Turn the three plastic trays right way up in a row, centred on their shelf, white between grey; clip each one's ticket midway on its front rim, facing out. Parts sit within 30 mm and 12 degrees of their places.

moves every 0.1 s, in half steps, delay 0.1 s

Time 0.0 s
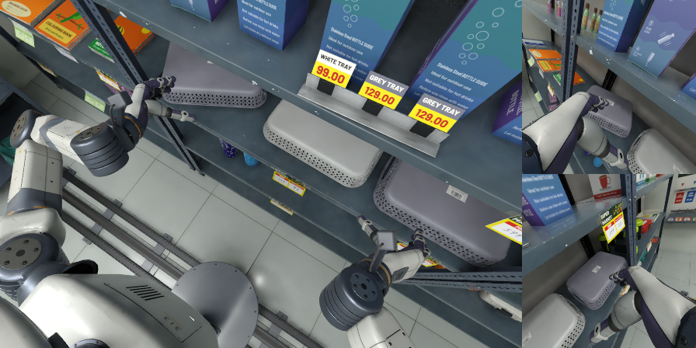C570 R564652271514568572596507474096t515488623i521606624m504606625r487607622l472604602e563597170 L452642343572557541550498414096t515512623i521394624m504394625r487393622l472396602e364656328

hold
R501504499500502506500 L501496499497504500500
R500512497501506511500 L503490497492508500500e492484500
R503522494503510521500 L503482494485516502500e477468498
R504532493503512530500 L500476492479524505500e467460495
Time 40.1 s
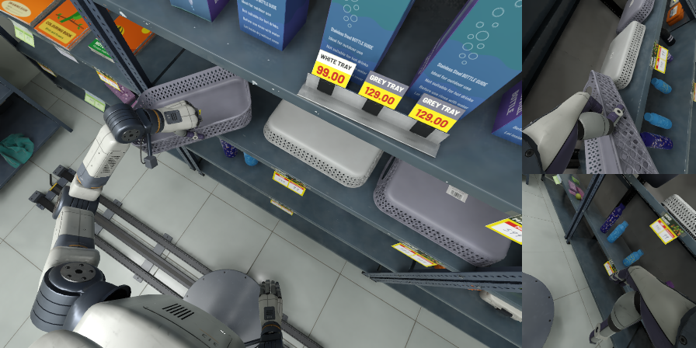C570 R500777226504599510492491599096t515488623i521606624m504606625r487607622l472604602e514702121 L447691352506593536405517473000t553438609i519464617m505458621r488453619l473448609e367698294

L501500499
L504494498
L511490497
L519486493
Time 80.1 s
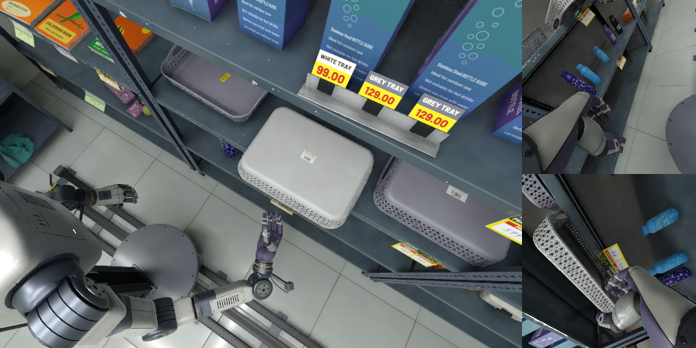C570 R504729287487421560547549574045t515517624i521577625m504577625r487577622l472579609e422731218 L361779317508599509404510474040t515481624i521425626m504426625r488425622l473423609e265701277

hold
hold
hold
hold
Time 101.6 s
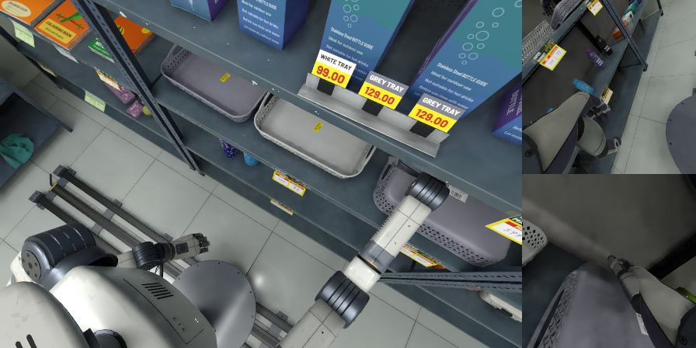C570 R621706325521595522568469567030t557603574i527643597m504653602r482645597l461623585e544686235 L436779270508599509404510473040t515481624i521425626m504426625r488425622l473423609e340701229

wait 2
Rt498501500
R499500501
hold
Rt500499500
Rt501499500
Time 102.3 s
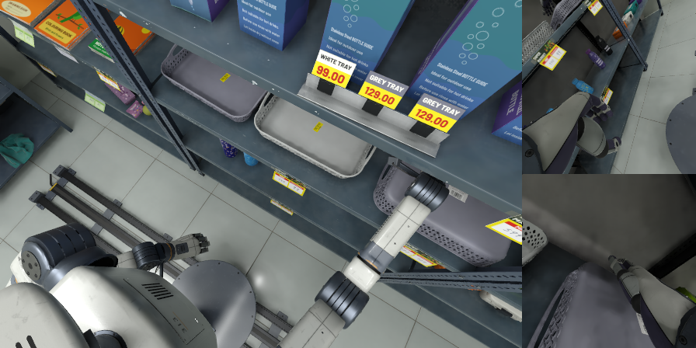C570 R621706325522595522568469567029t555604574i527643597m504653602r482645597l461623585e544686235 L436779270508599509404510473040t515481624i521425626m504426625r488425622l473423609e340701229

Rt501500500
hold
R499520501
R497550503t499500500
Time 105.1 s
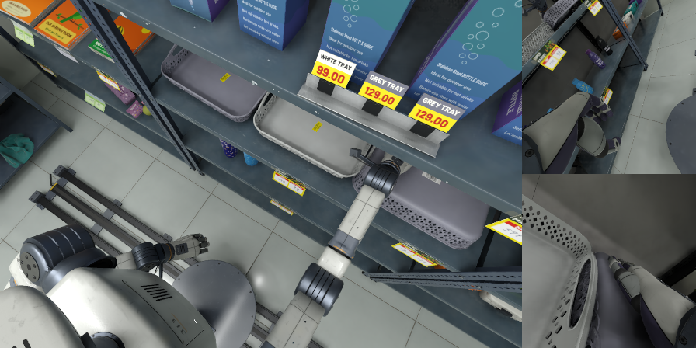C570 R604721339525593526567464565031t557603574i526643597m505654601r483645596l460623585e533693241 L435779269508599509404510473040t515481624i521425626m504426625r488425622l473423609e340701229

R474528466t499500500i503501497m502495506r501494506
R463524442i503501497m501494506r501494507e503558440
R455520424t498500501i502502495m500494506e515560414
R450520415i501502495m499494506r499494507e523554403
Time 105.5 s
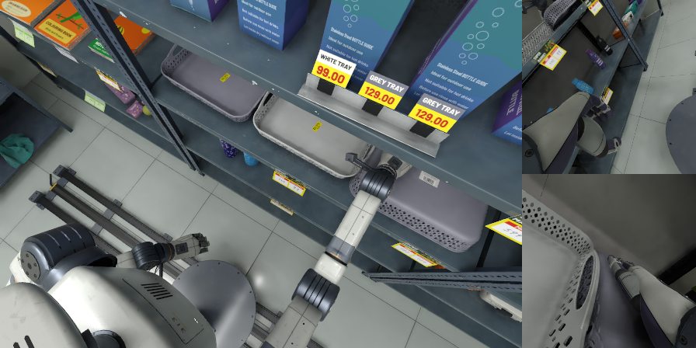C570 R599721334525594525567465566031t557603574i528644596m507654601r484645596l461623585e532700235 L435779270508599509404510473040t515481624i521425626m504426625r488425622l473423609e340701229

R450520415493500507500i500503493m498494507e514548407
R449520416t499501500i500504493m498493507l499497502e499546418
R452520422i498500499m498494507r498494507e488542430
R460520434i498498504m498494507e487534443
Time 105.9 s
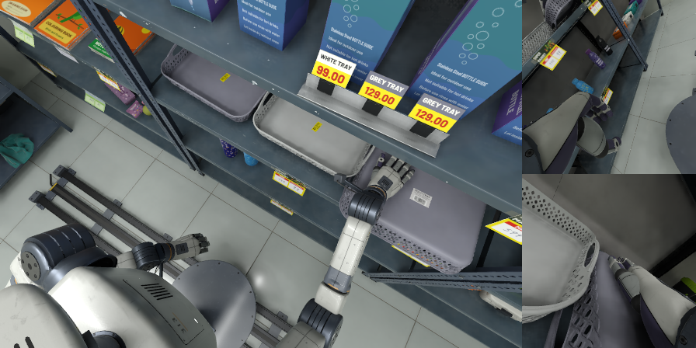C570 R590720318525594524566465567032t556603575i529647592m506654601r484645597l461623586e534711217 L436779270508599509404510473040t515481624i521425626m504426625r488425622l473423609e340701229

R472520450i498498504m498494507r498494506l500497504
R484520470i499497504r499492508l500497504
Rr499492507
Rm498493507r499494506l500498502
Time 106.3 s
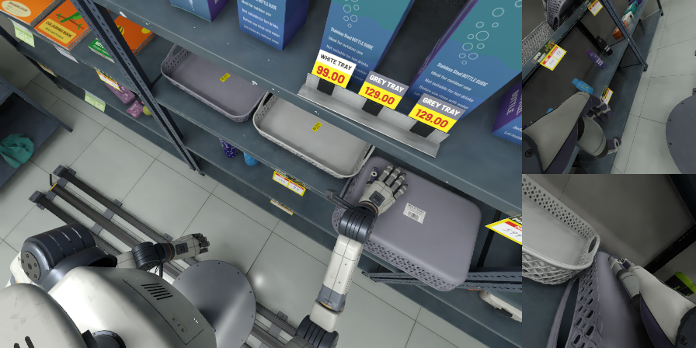C570 R583720308525594524566465567030t556604575i527644596m505654602r483645597l460622586e532716207 L436779270508599509404510473040t515481624i521425626m504426625r488425622l473423609e340701229

Rr499493506
Ri500499501
R501512496
R501502496i500499502m498493507r499493508
R500482494r499493508
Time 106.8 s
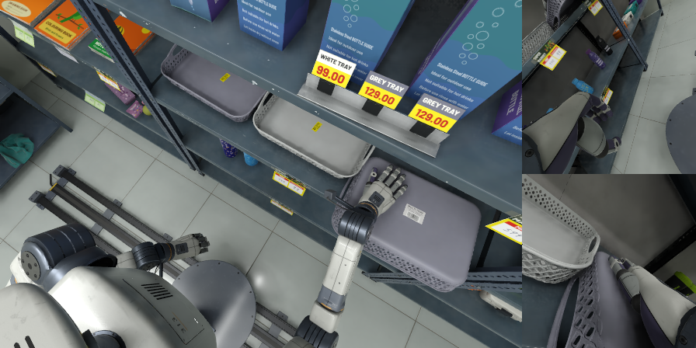C570 R583720308525594524566466567030t555604575i527644596m505653602r482644597l460622586e533716207 L436779270508599509404510473040t515481624i521425626m504426625r488425622l473423609e340702229

R500462494i500500501r499493507l501499501
R494442486m498495505r500496504l500501499
R481428470i500501499m500502498r500502498l500502498
R469424451i500502498m501506495r501506494
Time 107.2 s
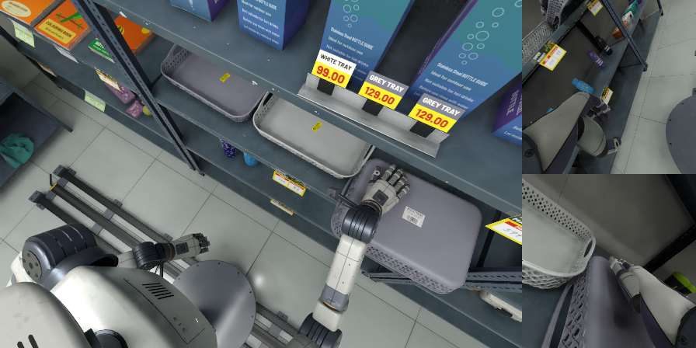C570 R583714307522595522567469567026t555604575i527644597m503647608r481637605l460621587e535714209 L436779270508599509404510473040t515481624i521425626m504426625r488425622l473423609e340702228

R464426438500500503500m502506494r501506494
R461438427503498506500
R460458416508494510500m501502497r500502498
R458470409512492514500m500503496
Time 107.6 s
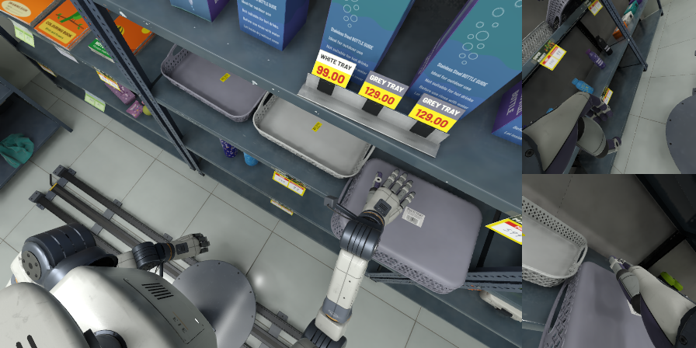C570 R576699296521595523567469567029t555604575i527644596m504651605r482644598l460622586e537713205 L436779270508599509404510473040t515481624i521425626m504426625r488425622l473423609e340701229

R457474405512490516500m500503496
R462478417511490515500
R471484434508492510500
R482490460505496507500
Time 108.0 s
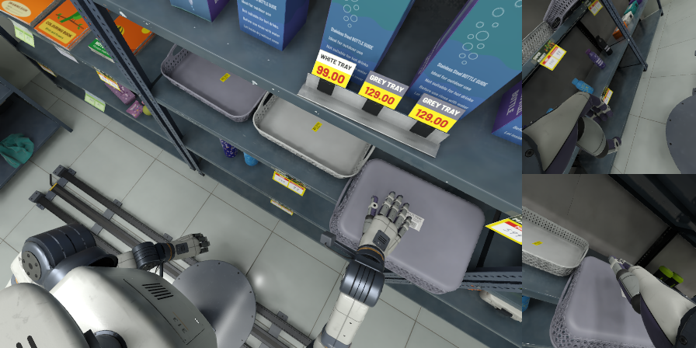C570 R566693277509594533566469569029t555604575i526644596m504651606r482645598l460622586e534718190 L436779270508599509404510473040t515481624i521425626m504426625r488425622l473423609e340701229

hold
hold
R499500501
hold
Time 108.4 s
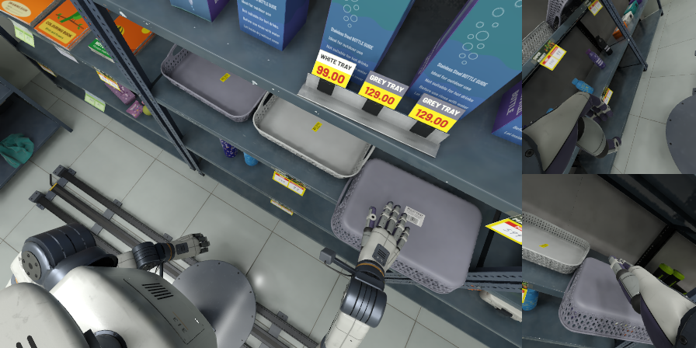C570 R565692273507594534566470569029t555604575i526644596m504651606r482645598l460622586e533718188 L436779270508599509404510473040t515481624i521425626m504426625r488425622l473423609e340701229

hold
Ri501500500m500501498
Rt507495502i500496504m500501499
Rt522474516i498486514m500492507r501496504
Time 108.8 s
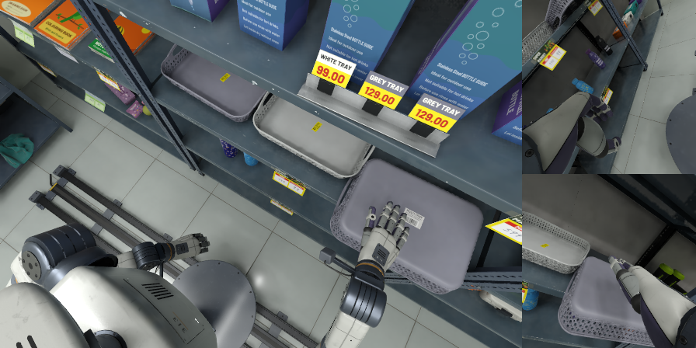C570 R565692273507594534566470569028t555604575i527644596m504650606r482645598l460622586e534718189 L436779270508599509404510473040t515481624i521425626m504426625r488425622l473423609e340701229

Rt518444535i496475521m500476515r502487512l503497504
Rt490418546i495470520m500463517r504478517l506492509
Rt444409535m500466510r504474517l510484515
Rt447437517i498486506l508488511
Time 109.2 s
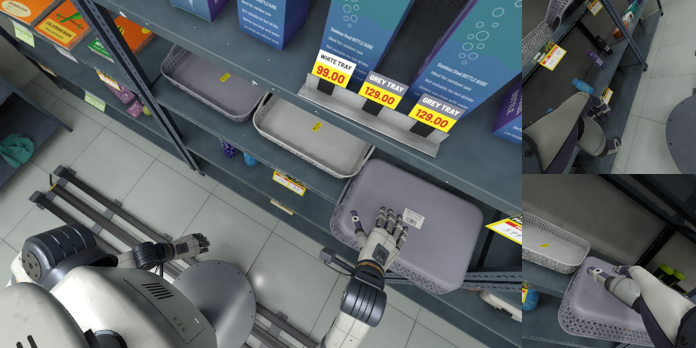C570 R565692273507594534566470569054t574554607i523620618m505626623r484632609l463619589e534718189 L436779270508599509404510473040t515481624i521425626m504426625r488425622l473423609e340701228

Rt461465501r501484507l505494505
Rt486486497l502495503
Rt492494498
Rl501498501
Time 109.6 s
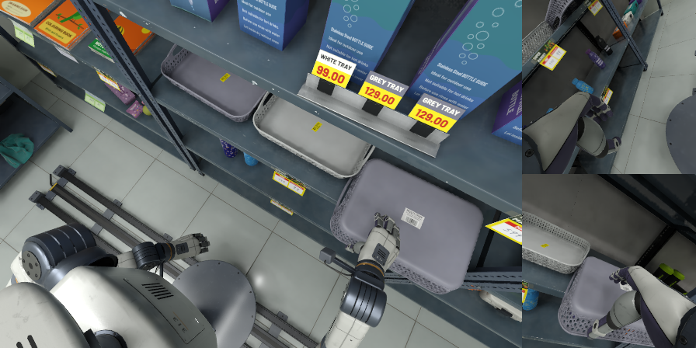C570 R565692273507594534566470569096t519490624i521605624m505607625r487609621l471606601e534718189 L436779270508599509404510473040t515481624i521425626m504426625r488425622l473423609e340702228

hold
hold
hold
hold
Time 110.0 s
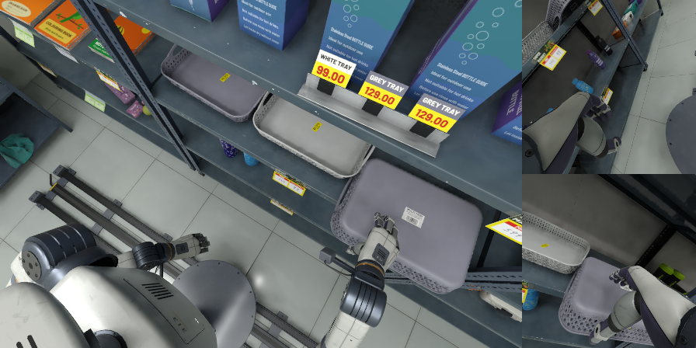C570 R565692273507594534566470569096t515488623i521605624m505607625r487608622l472601604e534718189 L436779270508599509404510473040t515481624i521425626m504426625r488425622l473423609e340702228

hold
hold
hold
hold
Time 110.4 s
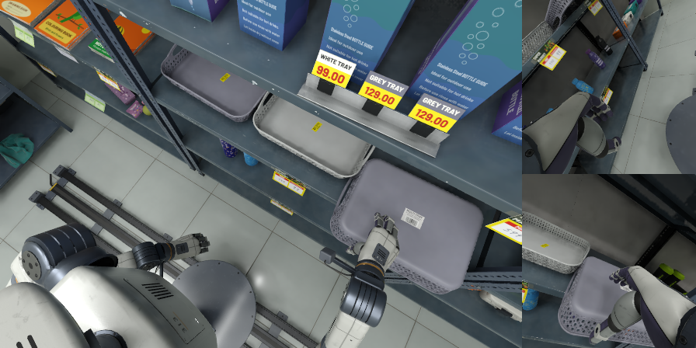C570 R565692273507594534566470569096t515488623i521605624m505607625r487608622l472601604e534718189 L436779270508599509404510473040t515481624i521425626m504426625r488425622l473423609e340702228

hold
R500502492505500507500t500507502i500490502m499492500r500492500l500493503
R499504483509502514500t500512501i500483501m499487500r500487500l500489505
R499504472518502522500i500485501m500488500r500488500l500488504
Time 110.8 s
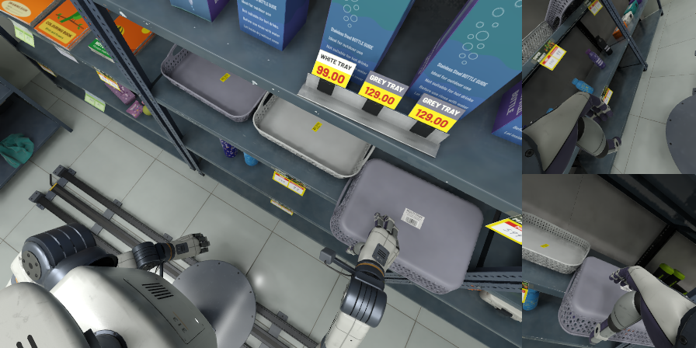C570 R564692273506593535566470569096t515489623i521603624m504605625r487606622l473599605e533718188 L436779270508599509404510473040t515481624i521425626m504426625r488425622l473423609e340702228

R498502463523504529500t500511500i500489500m500488500r500488500l500487501
R498500458524504533500t500511500i500488500m500488500r500488500l500489500
R496498456524504533500t500513500i500489500m500488500r500488500l500496500
R496500456523504534500t500512500i500495500m500488500r500489500l500498500
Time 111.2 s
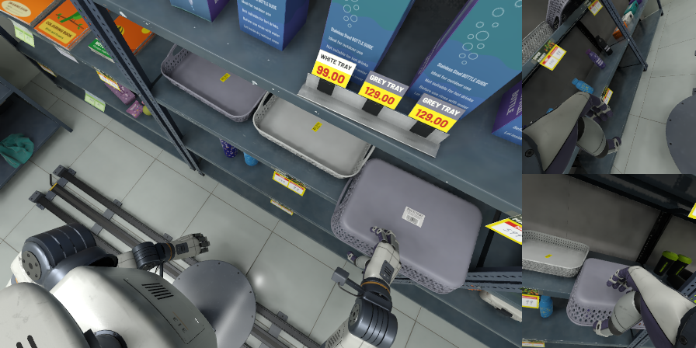C570 R563692267490587548573473563068t515504624i521585625m504589625r487589622l473581609e526722184 L436779270508599509404510473040t515481624i521425626m504426625r488425622l473423609e340702229

R496500459522504533500t500509500i500497500m500495500r500495500
R498504460522502533500t500503500m500496500r500496500l500499500
R497506462522502533500t500499500i500499500m500499500
R498510463522502536500t500504500i500496500m500497500
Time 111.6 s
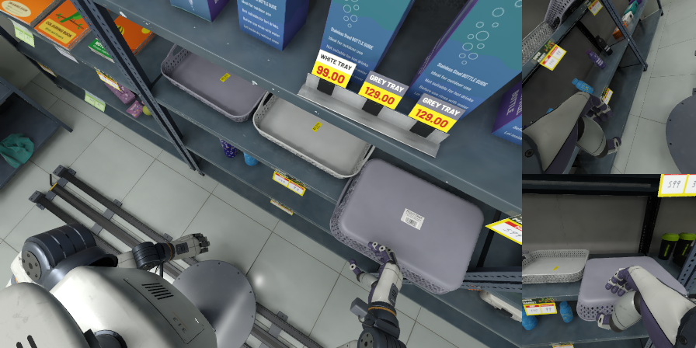C570 R562692259473574561579481558048t515516624i521578625m504579625r487579622l473579609e518726180 L436779270508599509404510473040t515481624i521425626m504426625r488425622l473423609e340701229

R500512467519504536500t500499500i500499500m500499500
R503516470519504536500t500506500i500497500m500499500
R504520471519502536500t500500499i500501500
R506522476519502536500t500501500e470506476
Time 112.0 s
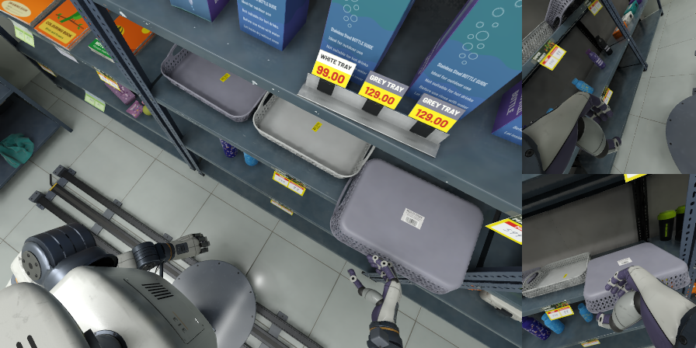C570 R561693252459556572584493554045t515517625i521575625m504577625r487578622l473580609e510729179 L436779270508599509404510473040t515481624i521425626m504426625r488425622l473423609e340702229

R507526477519502536500t500498500i500502500e474502469
R509526478519502536500e474502472
R512528481519504536500e476500470
R511530485518504537500e478500477
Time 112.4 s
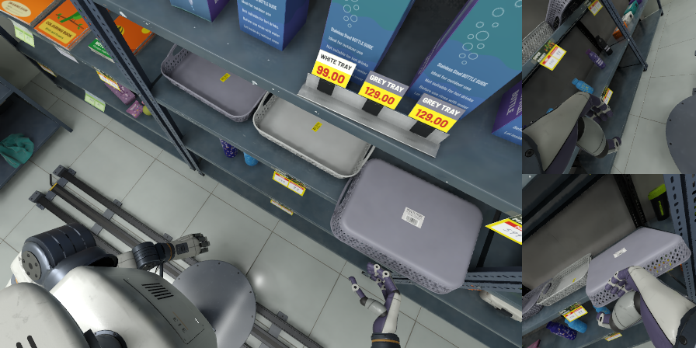C570 R562698247447531579585509553045t515517624i521577625m504577625r487578622l473580609e503730173 L436779270508599509404510473040t515481624i521425626m504426625r488425622l473423609e340701229

R512532487518502537500e479500476
R514532488519502536500e483498477
R512532489519502536500e484500482
R512532489518502537500e486498479
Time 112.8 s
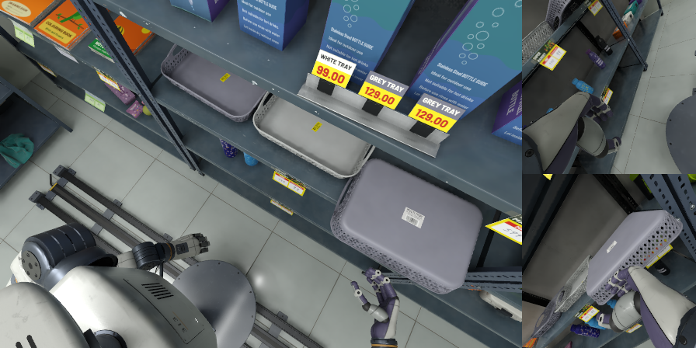C570 R564702245444510582582521553045t515517624i521577625m504577625r487578622l473580609e500730170 L436779270508599509404510473040t515481624i521425626m504426625r488425622l473423609e340701229

R512532492518502537500e488498484
R514532491517502535500e488498486
R512532492519502536500e489498485
R512532492519504536500e490500491
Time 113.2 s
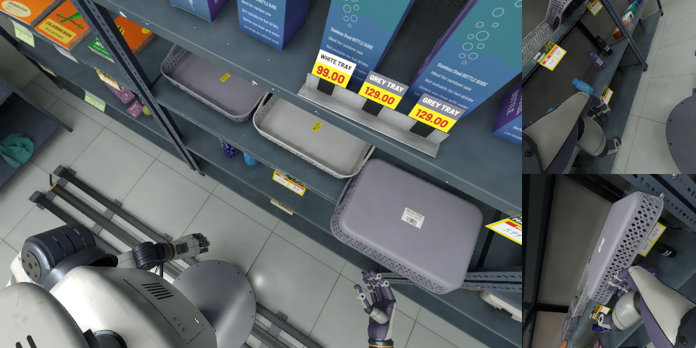C570 R567708243446485583576534556045t515517624i521577625m504577625r487578622l473580609e498730167 L436779270508599509404510473040t515481624i521425626m504426625r488425622l473423609e340701229

R512532492518504537500e489502501
R512528489516502536500e493500493
R512528489516502536500e495498490
R512530489519502536500e494498492
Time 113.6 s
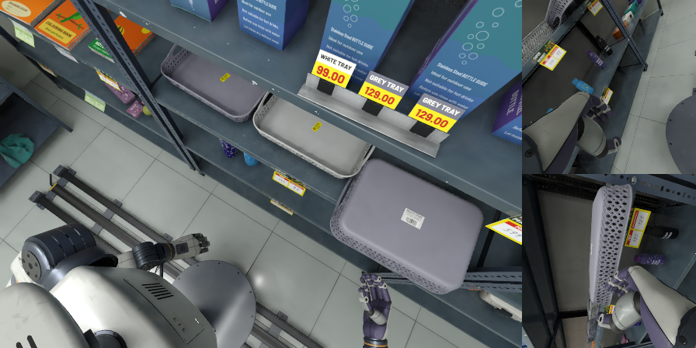C570 R570713241455462580567545559045t515517624i521577625m504577625r487578622l473580609e495730165 L436779270508599509404510473040t515481624i521425626m504426625r488425622l473423609e340701229

R511530491519504536500e495498490
R512530492518502537500e494500495
R515528495516502536500e496502504
R517528502519502536500e502500504
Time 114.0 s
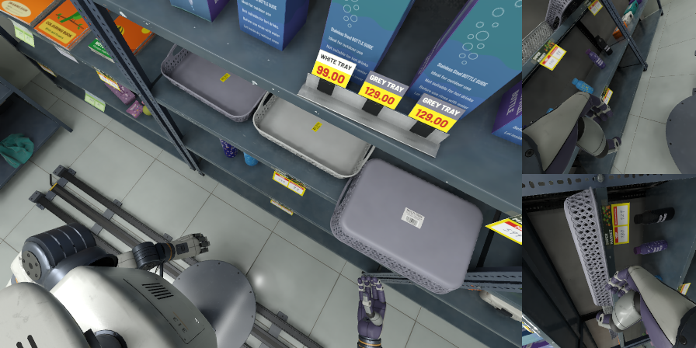C570 R573718239468442575555553564045t515517624i521577625m504577625r487578622l473580609e494729163 L436779270508599509404510473040t515481624i521425626m504426625r488425622l473423609e340702229

R519528506517504535500e504500504
R517524508514502529500
R515516508510502522500
R507508507505500512500
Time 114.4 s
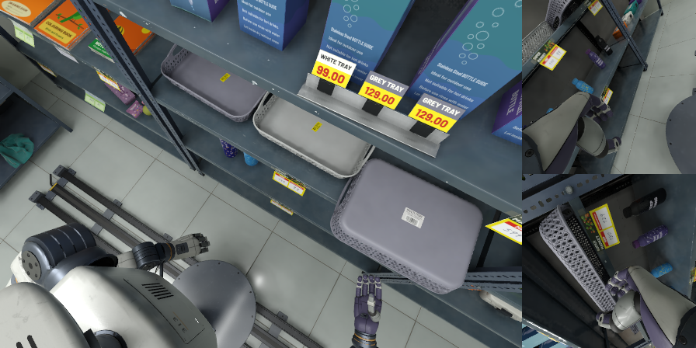C570 R577723239485428567543556570045t515517624i521577625m504577625r487578622l473580609e495730165 L436779270508599509404510473040t515481624i521425626m504426625r488425622l473423609e340701229

hold
hold
hold
hold
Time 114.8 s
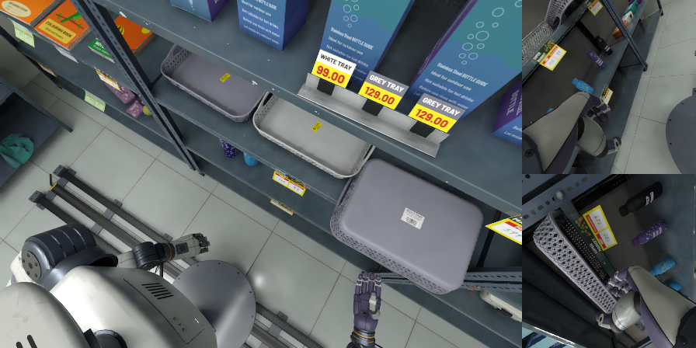C570 R578724240489425566540557572045t515517624i521577625m504577625r487578622l473580609e495730166 L436779270508599509404510473040t515481624i521425626m504426625r488425622l473423609e340701229

hold
hold
hold
hold
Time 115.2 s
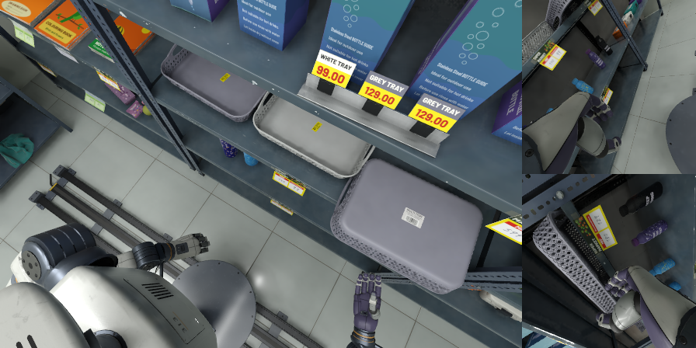C570 R578724240489425566540557572045t515517624i521577625m504577625r487578622l473580609e495730166 L436779270508599509404510473040t515481624i521425626m504426625r488425622l473423609e340701229

hold
R509506517506500497500
R522512536511500494500
R537520560518500489500
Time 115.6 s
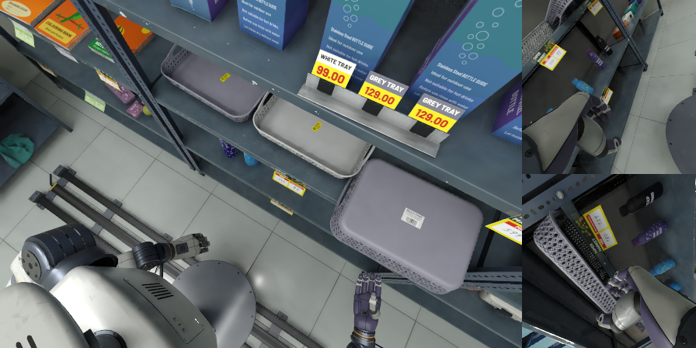C570 R579724241488425565541556572045t515517624i521577625m504576625r487578622l473580609e496730168 L436779270508599509404510473040t515481624i521425626m504426625r488425622l473423609e340701229

R545520570523502486500
R539496565526502486500
R528466547525500487500
R517444529522500488500
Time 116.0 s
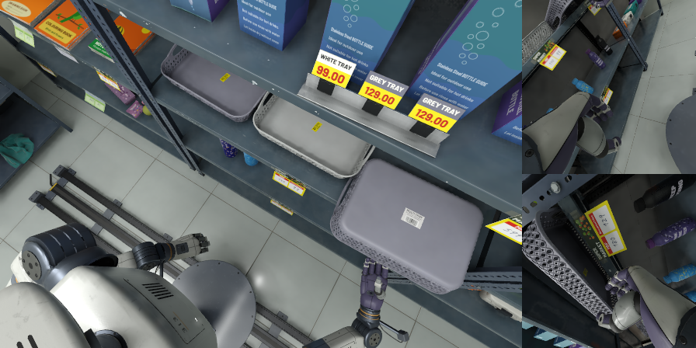C570 R586727253482417553545541579045t515517624i521577625m504576625r487578622l473580609e508730185 L436779270508599509404510473040t515481624i521425626m504426625r488425622l473423609e340701228

R512436519519500488500
R506446514515500489500
R505460510511500494500
R503478506
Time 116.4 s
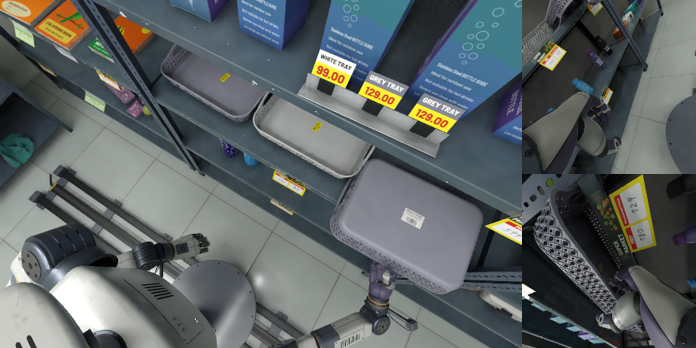C570 R589715257474413541548526584045t515517624i521577625m504576625r487578622l473580609e513728193 L436779270508599509404510473040t515481624i521425626m504426625r488425622l473423609e340701228

R501492501503500500500
hold
hold
R500500500
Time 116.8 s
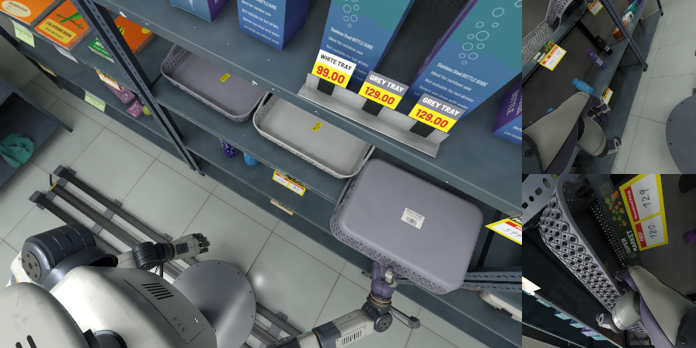C570 R589712258473412539548522585045t515517624i521577625m504576625r487578622l473580609e513728194 L436779270508599509404510473040t515481624i521425626m504426625r488425622l473423609e340701229

Rt500505500i500495500m500495500r500495500l500495500
hold
Rt500505500i500495500m500495500r500495500
Rt500504500i500495500m500495500r500495500l500495500
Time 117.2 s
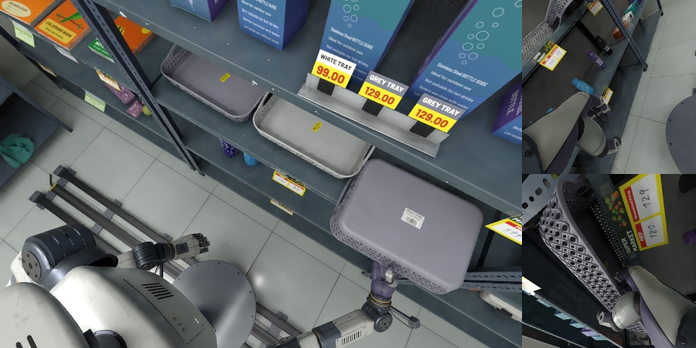C570 R589712258474412539548522585037t515521624i521573625m504572625r487574622l473575609e513728194 L436779270508599509404510473040t515481624i521425626m504426625r488425622l473423609e340701229

Rt500504500i500495500m500495500r500495500l500495500
Rt500504500i500495500m500495500r500495500l500495500
Rt500504500i500495500m500495500r500495500l500495500
Rt500504500i500495500m500495500r500495500l500495500
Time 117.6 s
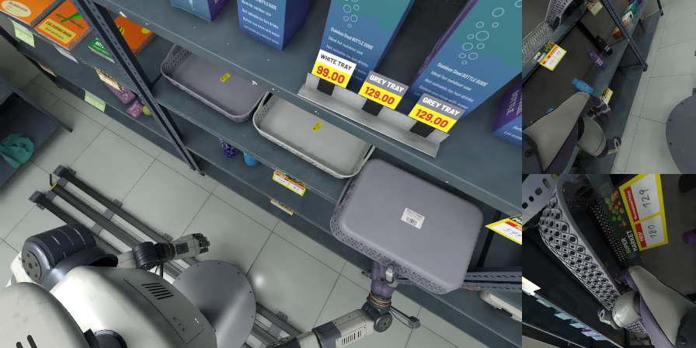C570 R589712258474412539548522585027t515525624i521567625m504566625r487568622l472570609e513728194 L436779270508599509404510473040t515481624i521425626m504426625r488425622l473423609e340701229

Rt500504500i500495500m500495500r500495500l500495500
Rt500505500i500495500m500495500r500494500l500495500
Rt500505500i500494500m500495500r500494500l500495500
Rt500505500i500494500m500495500r500494500l500495500
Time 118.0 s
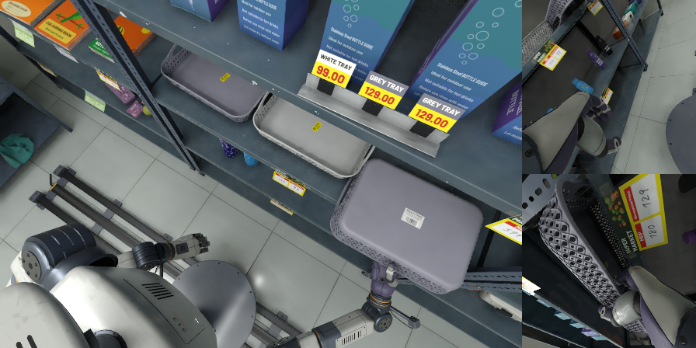C570 R589712258474412539548522585015t515530624i521561626m504560625r487561622l472563609e513728194 L436779270508599509404510473040t515481624i521425626m504426625r488425622l473423609e340701229

Rt500505500i500494500m500495500r500494500l500495500
Rt500505500i500494500m500495500r500494500l500495500
Rt500505500i500494500m500495500r500494500l500495500
Rt499505500m500496500l500495500
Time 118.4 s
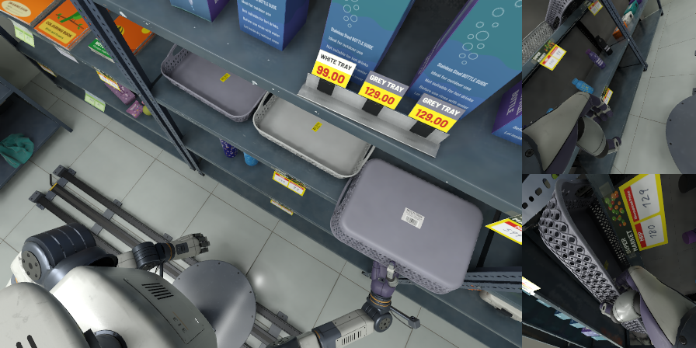C570 R589712258474412539548522585003t516536625i521554626m504554626r487554622l472557609e513728194 L436779270508599509404510473040t515481624i521425626m504426625r488425622l473423609e340701229

Rt500506498i500496498m500499499r500494500l501493500
Rt502518493i499490496m500496498r501496498
Rt503529486i499485493m501494496r501494497
Rt504532484i498484492m501493496r502493497l501498499
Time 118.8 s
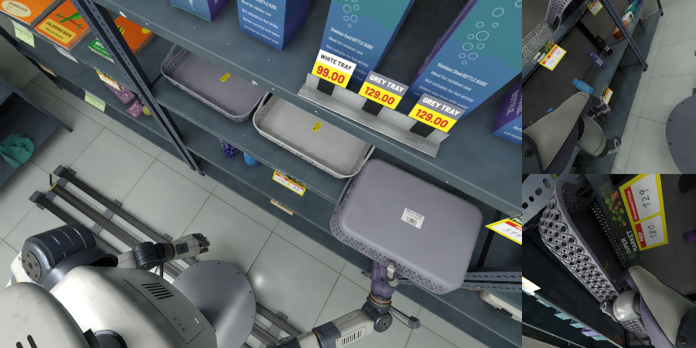C570 R589712258473412539548522585000t515537624i521551625m504552625r487551622l472551610e513728194 L436779270508599509404510473040t515481624i521425626m504426625r488425622l473423609e340701229

Rt504532484i496483492m501492496r501495498l500498499
R499498499501500499500m500493497
R494492492507500495500r501495497
R485484484515500492500
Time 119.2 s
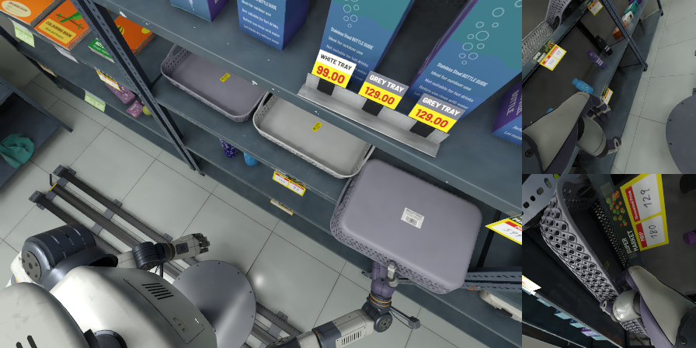C570 R589712257473412538549521585000t517538624i524550625m505551625r487550622l472550609e513728194 L436779270508599509404510473040t515481624i521425626m504426625r488425622l473423609e340701229

R475472474526500489500
R463464464533498484500i495481491r501496498
R447468442528496484500
R435478420519496485500t502532484m500495497r500499500
